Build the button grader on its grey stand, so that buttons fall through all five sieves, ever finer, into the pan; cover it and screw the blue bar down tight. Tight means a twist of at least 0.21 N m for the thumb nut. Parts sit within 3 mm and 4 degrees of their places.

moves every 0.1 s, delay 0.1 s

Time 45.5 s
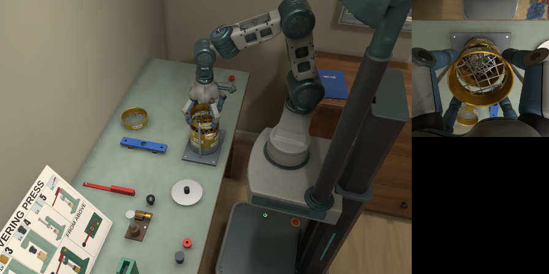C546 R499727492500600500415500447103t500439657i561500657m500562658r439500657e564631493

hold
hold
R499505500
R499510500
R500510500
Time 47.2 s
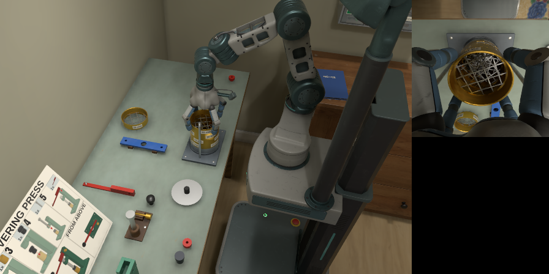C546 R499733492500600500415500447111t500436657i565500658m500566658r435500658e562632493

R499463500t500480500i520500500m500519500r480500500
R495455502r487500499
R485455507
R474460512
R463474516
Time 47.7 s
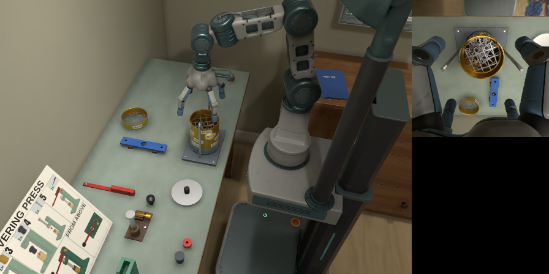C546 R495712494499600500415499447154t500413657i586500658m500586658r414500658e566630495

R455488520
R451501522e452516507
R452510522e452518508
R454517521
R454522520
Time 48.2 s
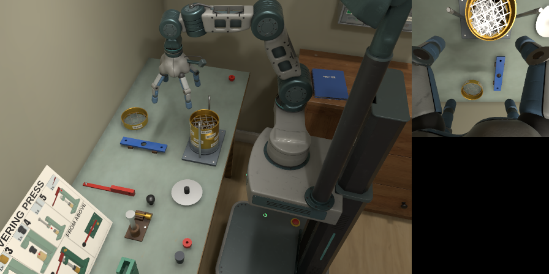C546 R472709505501600500415500447154t500413657i587500658m500587658r414500657e545636499

R455526520
R458527520
R458530519
R459532518
R460532518
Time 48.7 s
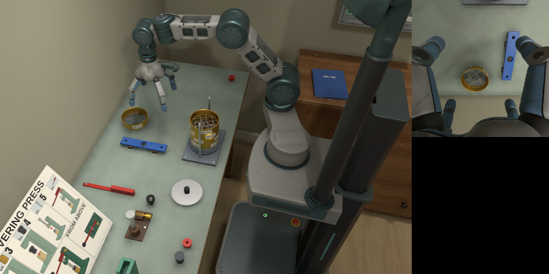C546 R446725516501600499415500447154t500413657i587500658m500587658r414500657e516649504

R460532518e459533508
R461535517
R465537516
R474535512
R483531508
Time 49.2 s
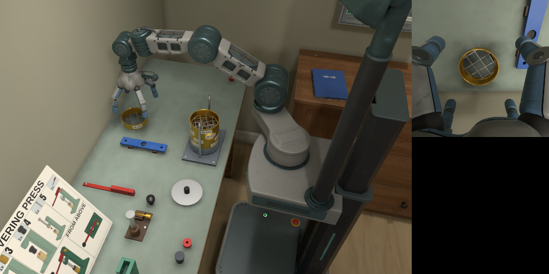C546 R428743525501600499415500447154t500413657i587500658m500587658r414500657e497666508

R492519504
hold
hold
hold
R500514500t500507500i494500500m500495500r506500500
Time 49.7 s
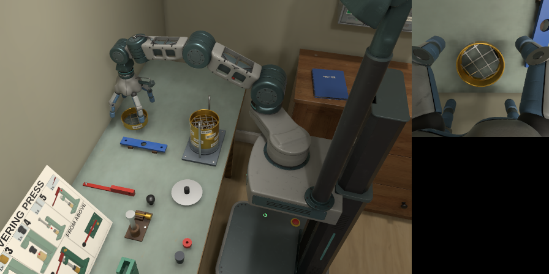C546 R426747526500600500415500447154t500413657i587500658m500587658r414500657e495669508

R500527499t500513500i488500500m500489500r512500500
R500530499t500512500i489500500m500489500r512500500
R500525500t500512500i489500500m500489500r512500500
R500518500t500513500i489500500m500489500r512500500
R500512500t500512500i489500500m500489500r512500500e499508501
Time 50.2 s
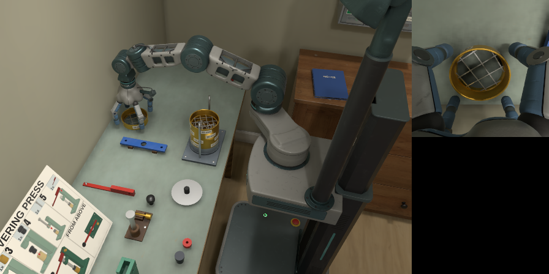C546 R426760525500600500415500447123t500430657i573500658m500573658r429500658e493673509

R500506500t500505500i489500500m500489500r511500500e500507501
R500502500t500499500i496500500m500491500r505500500
Rt500498500i501500500m500501500r499500500
Rt500507500i492500500m500493500r508500500
R501498500t500514499i483500499m500484499r518500499
R504486498t500518498i476500497m500476497r525500497
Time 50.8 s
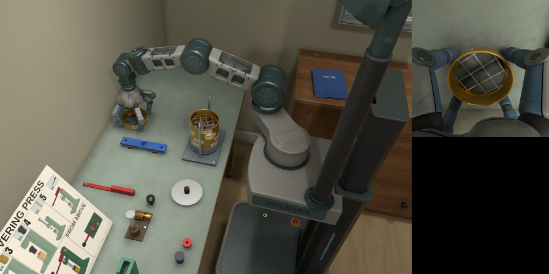C546 R426762525500600500415500447107t500438657i563500658m500564658r437500658e493675509

R508472496t500516498
R517460493
R525456489t500515499m500479498r523500497
R531455486t500514499i479500498r522500497
R534456484
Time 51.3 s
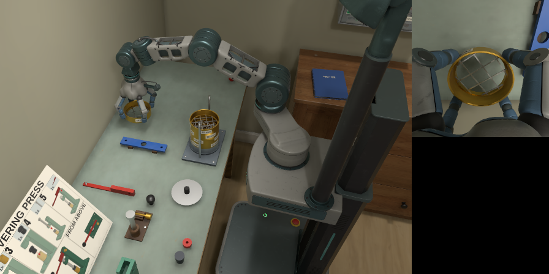C546 R434745522499600500415500447103t500440657i562500658m500562658r439500658e505660507

R535457484i480500498m500480498r521500497e538470493
R535458484e538473493
R535458484t500513499e537475493
R535458483
R537460483
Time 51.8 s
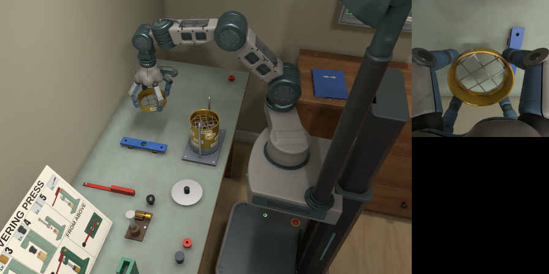C546 R451725514499600501415499447103t500440657i562500658m500562658r439500658e522647503

R539463482
R542466481
R544470480
R547477478
R549486477
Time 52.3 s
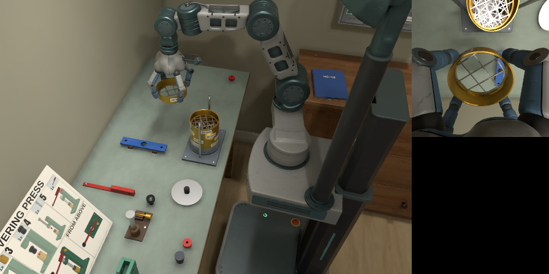C546 R472706504499600500415499447103t500440657i562500658m500562658r439500657e544635499

R549499477
R546512479
R536529484i481501498m500481498r520501498
R524541489e513502494
R512540494
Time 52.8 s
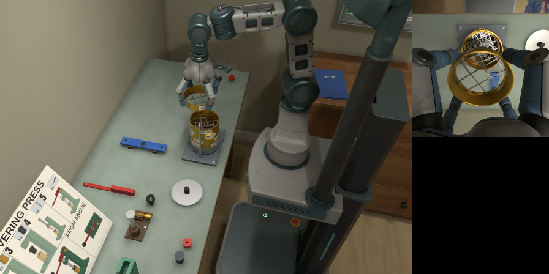C546 R496709494499600501415499447103t500440657i562500658m500562658r439500658e567629495

R505531497i481501498r521501498
R501517500i481501498r521501498
Ri481501498r521501498
R500500500i481501498r521501498
Ri481501498r521501498
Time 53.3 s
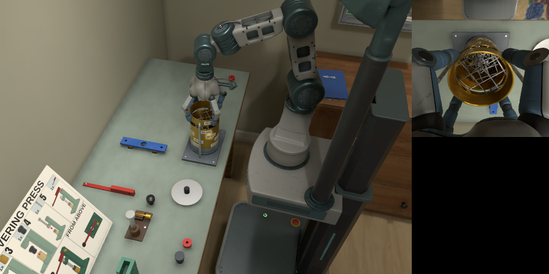C546 R499722492500600500415500447103t500440657i562500658m500562658r439500658e566631493

Ri481502498r521502498
Ri481502498r521502498
R500502500i481502498r521502498
R501507500i481502498r521502498
R501510500i481502498r521502498
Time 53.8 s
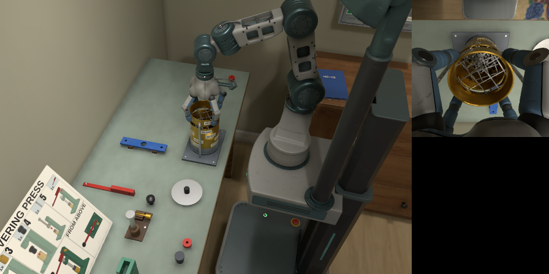C546 R499723492500600500415500447103t500440657i562500658m500562658r439500658e566631494

R500509500i481502498r521502498
R500506500i481502498r521502498
R500505500i481502498r521502498
R500503500i481502498r521502498
Ri481502498r521502498
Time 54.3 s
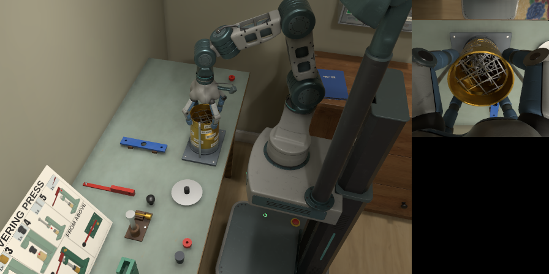C546 R499727492500600500415500447103t500440657i562500658m500562658r439500658e565631493

Ri481502498r521502498
Ri481502498r521502498
Ri481502498r521502498
Rt500507500i490501500m500490500r510501500
Rt500501500i499500500m500501500r500500499
R500499500t500498500i502500500m500502500r498500500
Rt500496500i504500500m500504500r496500500
R500493500t500490500i509500500m500509500r491500500
R500481499t500491500i509500500r492500500
R498471493t500495500i505500500m500504500r495500500
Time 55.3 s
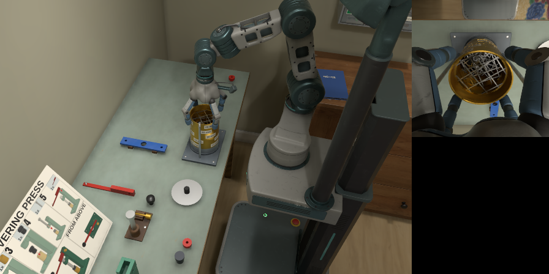C546 R499725492500600500415500447119t500432657i569500658m500570658r432500658e565631494

R495465482i501500500
R491471468m500499500
R488486455
R486503449e478505489
R486515449e472506488
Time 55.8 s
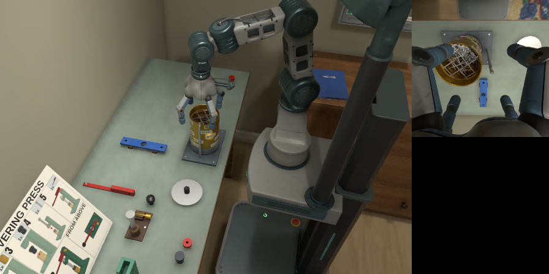C546 R495713477500600500415500447123t500429657i571500658m500571658r429500658e565630493

R487523452e469505488
R487529455e467505487
R488533456e465506484
R489535457e466509480
R489537460e468513477
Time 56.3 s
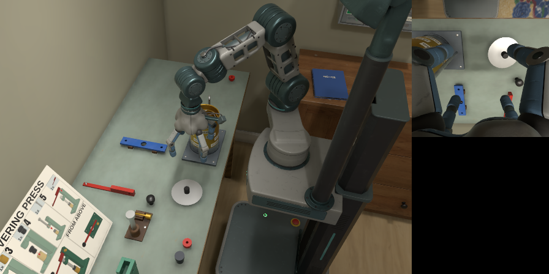C546 R488727452500600501415501447123t500429657i571500658m500571658r429500658e548633485

R489538462e470516475
R491538468
R494536478
R496526488
R498512496
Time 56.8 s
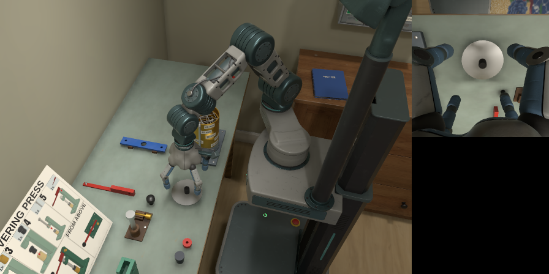C546 R484746435500600501415501447123t500429657i571500658m500571658r429500658e533641473

hold
hold
hold
R500507500t500512500i489500500m500489500r512500500
R500514500
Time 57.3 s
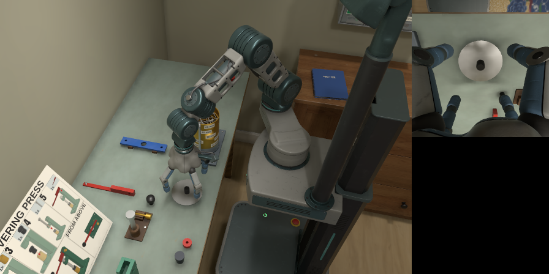C546 R484748435500600500415500447118t500432657i569500658m500569658r431500658e531642471

R500516500t500512500i489500500m500489500r511500500
R500515500t500512500i489500500m500489500r512500500
R501513500t500512500i489500500m500489500r512500500
R501512500t500512500i488500500m500488500r512500500
R500511500t500512500i488500500m500488500r512500500
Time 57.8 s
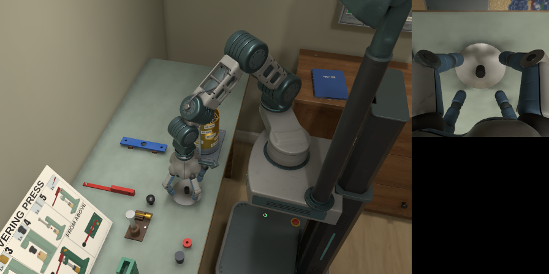C546 R484756435500600500415500447079t500453658i551500658m500551658r450500658e528645469

R500510500t500512500i487500500m500487500r512500500
R500508500t500512500i487500500m500487500r513500500
R500507500t500512500i486500500m500487500r513500500
R500505500t500512500i486500500m500487500r513500500
R500503500t500512500i486500500m500486500r513500500
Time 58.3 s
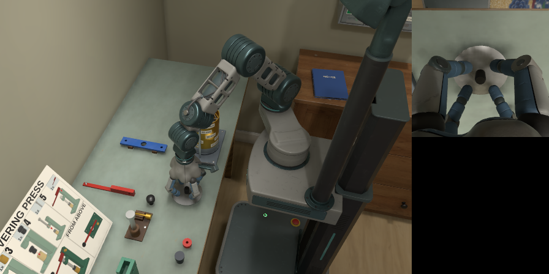C546 R484760435500600500415500447044t500470658i534500658m500534658r467500658e526647468

R500502500t500512499i486500499m500486499r513500499
Rt500508499i486500499m500486499r513500499
Rt500505500i493500500m500494500r506500500
Rt500499500i497500500m500499500r505500500
R500498500t500503498i494500496m500494496r505500497
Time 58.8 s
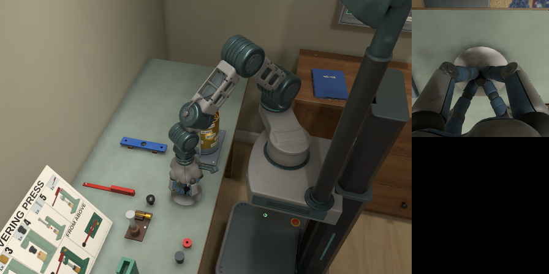C546 R484761435500600500415500447017t500483658i518500659m500519658r482500658e526647468

R500487500t500508495i485500492m500485492r513500493
R500473500t500513493i478500487m500479488r520500488e512490508
R500460500t500513494m500479489e516487511
R500452500t500512494e517484513
R500448500e516484513
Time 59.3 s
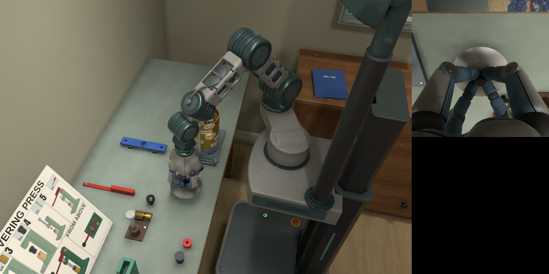C546 R484748435500600500415500447014t500484656i517500657m500517657r484500657e530643471

R500447500e515485512
R501447502
R501448505
R503452514
R506457525
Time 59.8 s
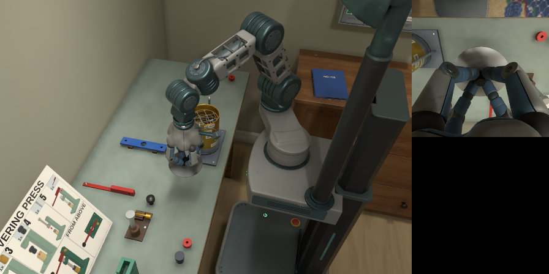C546 R484720437499600500415499447014t500484656i517500657m500517657r484500657e539635478

R510467536
R512477544
R513484548
R513487549
R514489549
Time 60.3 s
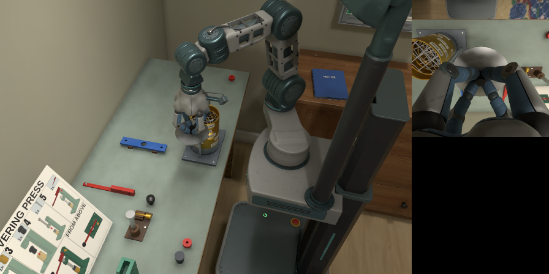C546 R490706458499600500415499447014t500484656i517500657m500517657r484500657e553630489

R514490550
R513493550
R513498549
R511512542
R509525534
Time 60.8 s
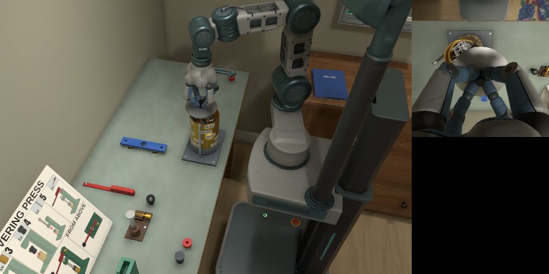C546 R497703485500600499415499447014t500484656i517500657m500517657r484500657e567628496

R505530520
R503526509
R501515502
hold
Rr520500488
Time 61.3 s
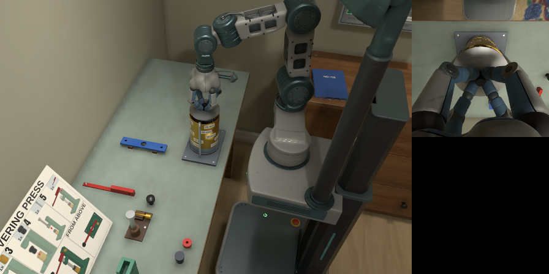C546 R499715492500600500415500447014t500484656i517500657m500517657r484500657e568629496

hold
hold
hold
R500505499
R500510499e497503497
R499511499
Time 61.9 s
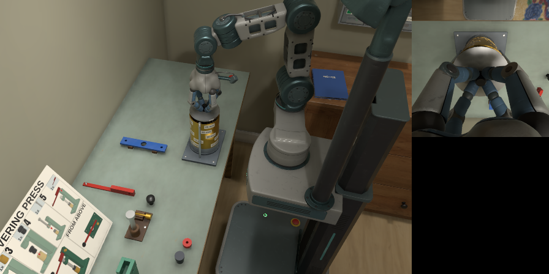C546 R499716492500600500415500447014t500484656i517500657m500517657r484500657e568629496

R500508500
R500506500
R500504500
hold
R500501500
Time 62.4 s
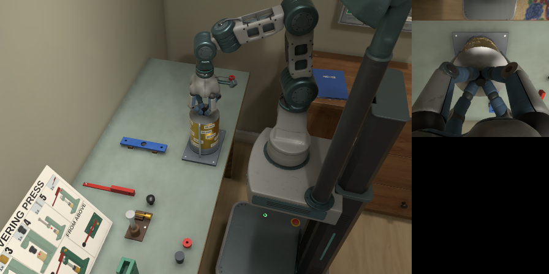C546 R499720492500600500415500447014t500484656i517500657m500517657r484500657e567629495

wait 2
R500500500t500508496i484500491m500485492r515500492
Rt500503499i494500498m500495498r505500498
R500499500t500499500i501500500m500501500r499500500
R500497500t500497500i503500500m500503500r497500500
R500487500t500495500i505500500m500505500r495500500
R497476500t500482500i518500499m500517499r482500499
R483471499t500473501i527500500m500527500r473500500
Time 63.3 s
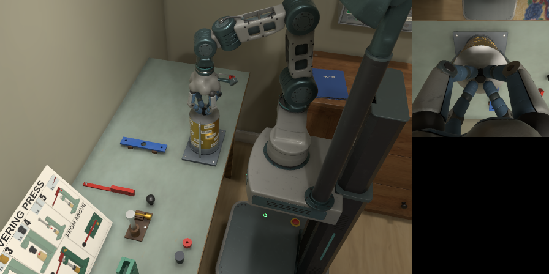C546 R499716492500600500415500447024t500479657i521500658m500522657r479500657e568629495

R466473498t500470501i534500500m500534500r466500500
R453486498t500468500i533500500m500533500r467500500
R447502498
R447517497
R449526497r495500500
